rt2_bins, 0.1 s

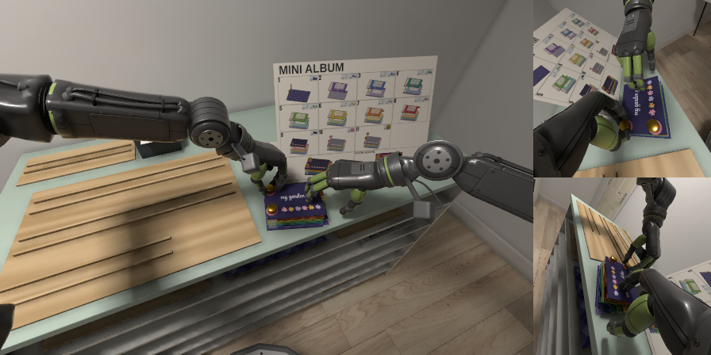R 439 -97 850, 7 26 -96, 18 95 27, 67, tips 15 6 124, 23 88 125, 6 88 125, -10 40 66, -21 39 59. L 461 38 865, -5 -3 -100, -62 78 1, 13, tips 16 -33 124, 23 -62 125, 6 -60 124, -10 -40 59, -21 -40 54. Base. Head 6 46. Camera 99 8 1270, 70 7 -72, 10 -100 0

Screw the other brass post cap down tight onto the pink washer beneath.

0 128 128 128 128 128 128 116 128 128 128 128 128 128 128 128 128 128 128 128 128 128 128 128 128 128 128 128 103 255 127 130 129 128 128 128 128 128 128 128 128 127 128 128 128 128 128 128 128 128
